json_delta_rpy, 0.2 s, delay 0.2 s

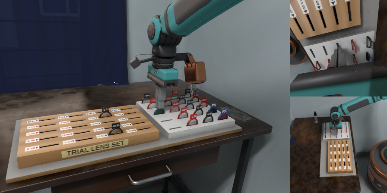R 650 -1 66, 0 0 -100, 100 1 0, 2. Camera 68 317 338, 85 -39 -35, -40 -92 4

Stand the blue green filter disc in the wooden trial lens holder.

{"arm": {"position": {"x": 0.4, "y": 1.0, "z": 23.0}, "grip": 0.00}}
